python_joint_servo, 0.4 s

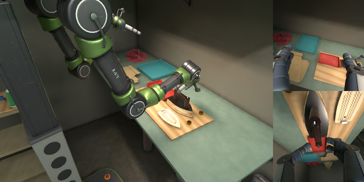R joints 4 13 91 21 -60 -166, 635 -158 1063, 9 48 -87, -98 17 0, 40, tips 0 -29 145, 12 28 146, -12 28 146. L joints 14 9 142 52 -100 90, 550 223 1359, 82 0 -58, 0 -100 1, 126, tips 0 75 145, 12 -74 147, -12 -74 147. Torso joints 828. Base. Camera -109 -708 1646, 49 68 -55, 79 -61 -4
right.servo_j([0.070, 0.231, 1.580, 0.361, -1.045, -2.903])
right.gripper.move(0.040)
right.move_thumb(0.000, -0.029, 0.145)
right.move_index(0.012, 0.028, 0.146)
right.move_middle(-0.012, 0.028, 0.146)
left.servo_j([0.251, 0.155, 2.486, 0.913, -1.739, 1.564])
left.gripper.move(0.126)
left.move_thumb(0.000, 0.075, 0.145)
left.move_index(0.012, -0.074, 0.147)
left.move_middle(-0.012, -0.074, 0.147)
torso.move(0.828)
base.move(0.000, 0.000, 0.000)

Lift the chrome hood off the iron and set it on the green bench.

right.servo_j([0.069, 0.232, 1.573, 0.376, -1.032, -2.906])
left.servo_j([0.251, 0.153, 2.487, 0.913, -1.738, 1.563])
